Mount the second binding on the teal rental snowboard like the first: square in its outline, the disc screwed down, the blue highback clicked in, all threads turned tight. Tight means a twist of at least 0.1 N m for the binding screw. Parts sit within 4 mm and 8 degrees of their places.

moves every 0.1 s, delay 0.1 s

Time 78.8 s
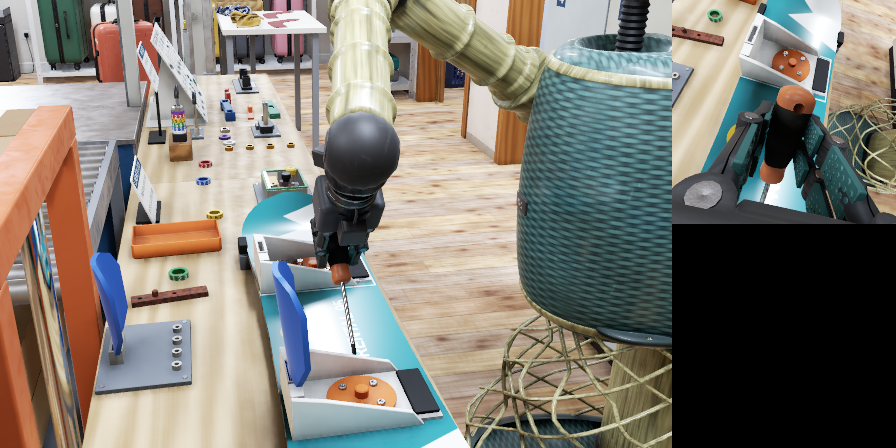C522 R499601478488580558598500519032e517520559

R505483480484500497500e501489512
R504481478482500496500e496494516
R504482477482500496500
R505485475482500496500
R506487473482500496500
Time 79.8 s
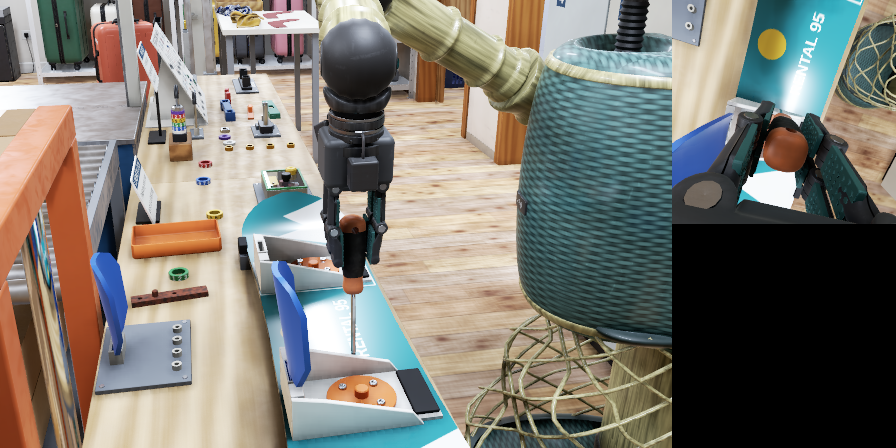C522 R505588452499600503598500519031e510524570

R500500497
hold
R501499500500500500490
R501499500500500500490
R500500500500500500490
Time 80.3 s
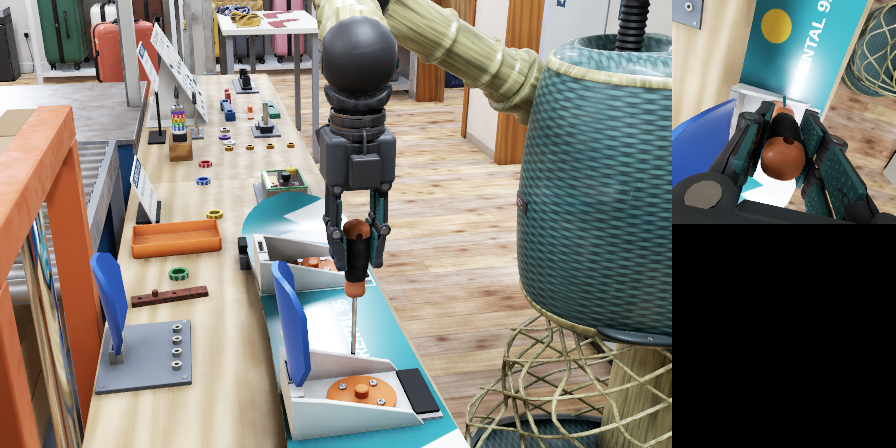C522 R505588451500600500598500519031e509524571

hold
hold
hold
hold
hold
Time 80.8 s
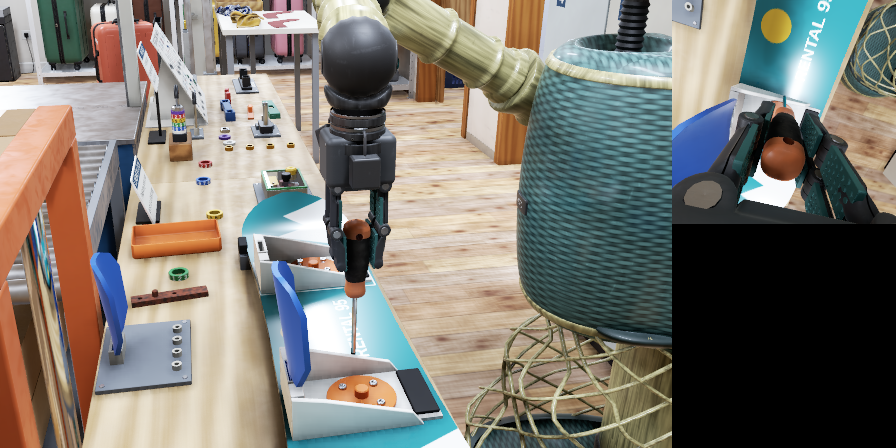C522 R505588451500600500598500519031e509524570

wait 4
R500500501
hold
hold
hold
R499494507501499500500
R497487515501497500500
R495482521500492500500
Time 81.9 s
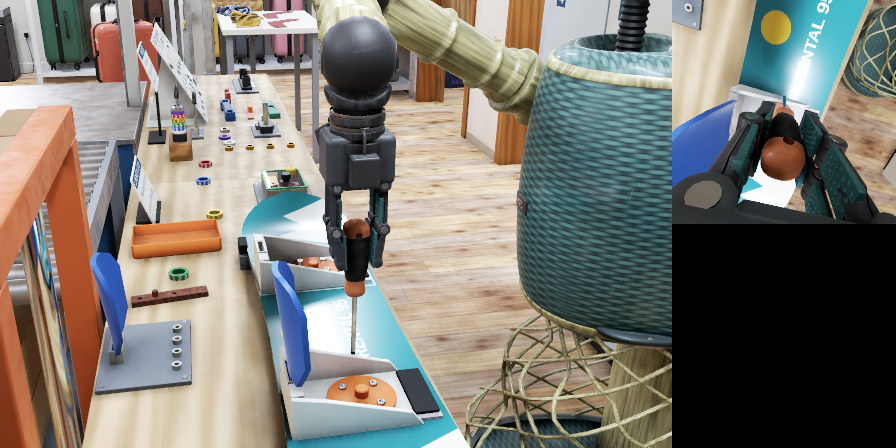C522 R504587453500600500598500520031e509523573

R494481523500486499500
R494481524500484499500
R494482525500483500500
R493485527500482500500
R493489528500482499500
